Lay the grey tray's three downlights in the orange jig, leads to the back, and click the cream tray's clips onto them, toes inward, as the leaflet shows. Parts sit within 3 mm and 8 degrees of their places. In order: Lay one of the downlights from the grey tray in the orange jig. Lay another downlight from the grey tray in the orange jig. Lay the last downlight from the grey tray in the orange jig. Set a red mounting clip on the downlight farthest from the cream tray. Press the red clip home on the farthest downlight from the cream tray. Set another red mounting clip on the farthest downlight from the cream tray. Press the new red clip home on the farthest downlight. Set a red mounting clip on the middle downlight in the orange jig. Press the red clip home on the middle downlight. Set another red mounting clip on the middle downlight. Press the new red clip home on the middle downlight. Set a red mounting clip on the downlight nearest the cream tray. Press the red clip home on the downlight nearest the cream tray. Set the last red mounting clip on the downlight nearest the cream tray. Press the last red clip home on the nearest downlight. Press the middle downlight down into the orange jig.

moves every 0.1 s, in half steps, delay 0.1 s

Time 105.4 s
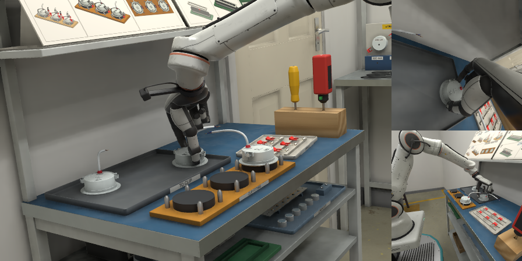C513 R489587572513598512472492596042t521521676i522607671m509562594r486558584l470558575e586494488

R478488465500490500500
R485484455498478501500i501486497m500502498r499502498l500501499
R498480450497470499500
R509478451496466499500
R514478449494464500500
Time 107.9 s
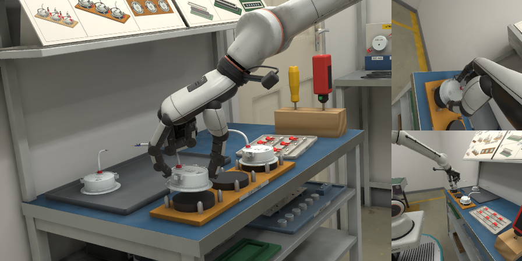C513 R490576492489598515401491486043t522521676i522608671m509564589r486561579l469560572e628483469

hold
hold
hold
hold
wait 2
R503504497501500496500
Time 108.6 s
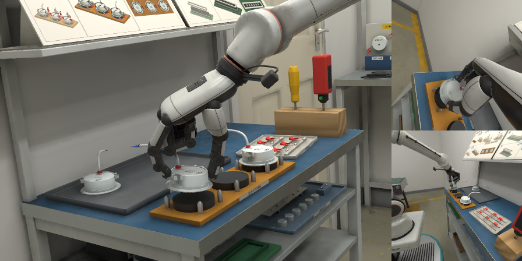C513 R490576492489598514401491486043t521522676i522608671m509564589r486561579l469560572e627483469

R503508497503502491500
R502512499504502488500
R502514499506502487500
R502514499505502490500
R502514499504502492500
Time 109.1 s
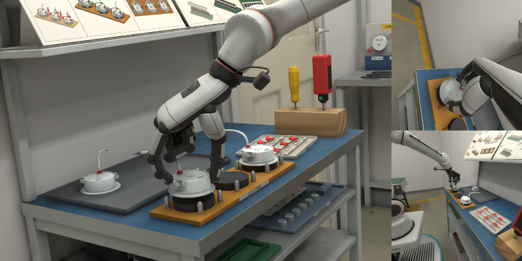C513 R491579492499598518401501487043t521522676i522608671m509564589r486561579l469560572e624483470

R504514499
R504514499
R504510499
hold
hold
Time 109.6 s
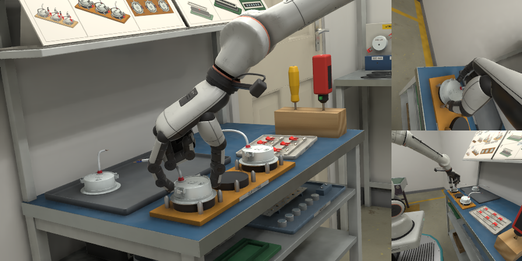C513 R491582492502598519401504488043t521522676i522608671m509564589r486561579l469560572e621483470

Rt504514498i501489498
Rt500505500i500496500
Rt499500501i500500501
Rt501499501i500501503
Rt502499500i501500504
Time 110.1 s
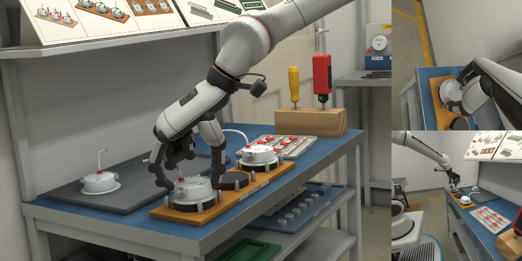C513 R491581492501598519401504488045t521520677i521609672m509564589r486561579l469560572e621483470

Rt502498500i501498504
Rt500497500i500502504
Rt498498500i500504503
Ri500504502m500500501r500500501l500500501
Rt499501500i500503500m500499507r500496504l500500504
Ri500503500
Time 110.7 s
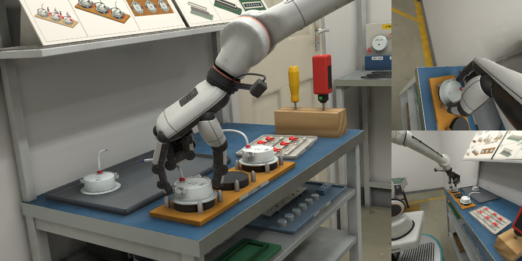C513 R491582492501598519401504488050t522517677i522613679m509564589r486561580l469560572e621483470

Rm500499505r500498503l500499502
Rm500499506r500499503l502496505
Rm500499507r500501506l501497505
Rt500499500m500500507r500501506l500500504
Rm500500504r500501505l500500502
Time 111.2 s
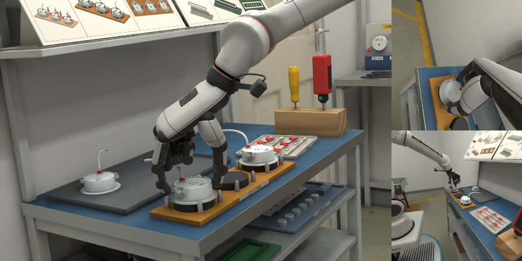C513 R491582492501598519401504488049t521518677i522616679m509562601r486557587l469556580e621483470

Rm500500502r500500503l501500502
R502498499t500497500i499503500m500500501r500500503l501500502
R502482499t500494500i499506500m500500501l501500502
R498464501t500497500i500503500
R477458512503506503500t500495499i500505499l500499501
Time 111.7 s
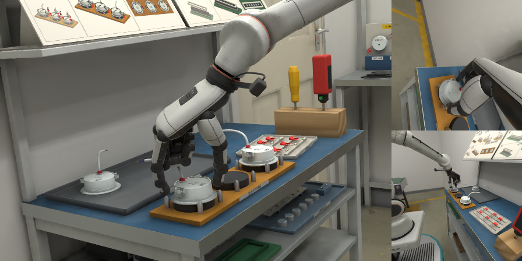C513 R491580492502598518401504488055t521514677i521619679m509562605r486557593l470556583e621483470

R453462529506514506500l500499501
R434472543507520508500t500497500i500503500
R427476552508522510500
R427484560510524509500
R432486567510524509500
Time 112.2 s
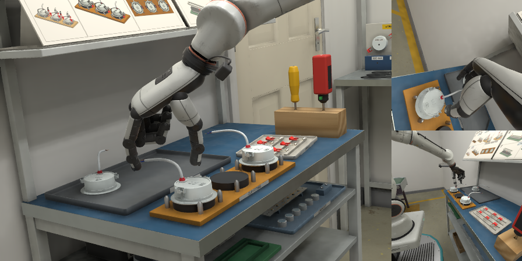C513 R477571502499597523400499502062t521509677i521624678m509562605r486557594l470555585e612484472

R432492574511524509500
R432496574512526511500
R427504567510526511500
R422510558510526511500
R419520546511526513500
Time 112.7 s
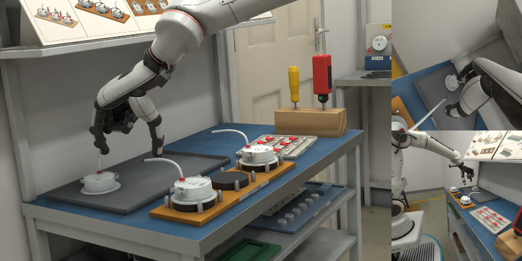C513 R458569521500595530403492525062t521509677i521624678m509562605r486557594l470555585e593489476

R420522533511526513500
R437520521508520512500
R458514512507512508500
R481508506
R496502501503502503500
